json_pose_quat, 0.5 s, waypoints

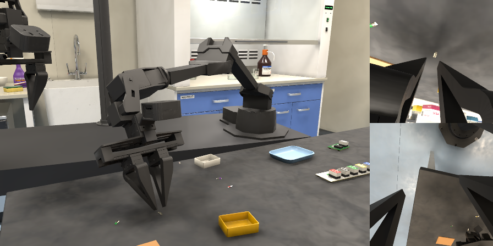R 307 -201 154, 3 0 -100, -59 81 -2, 66. L 501 27 23, 52 18 -84, -36 93 -2, 15. Camera 928 -68 259, -92 30 -24, 31 95 0
{"right": {"position": [0.307, -0.201, 0.154], "rotation": [0.012, -0.311, 0.950, -0.005], "gripper": 0.066}, "left": {"position": [0.501, 0.027, 0.023], "rotation": [0.284, -0.178, 0.941, 0.043], "gripper": 0.015}}

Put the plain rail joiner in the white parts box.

{"left": {"position": [0.502, 0.028, 0.015], "rotation": [0.287, -0.177, 0.940, 0.048]}}
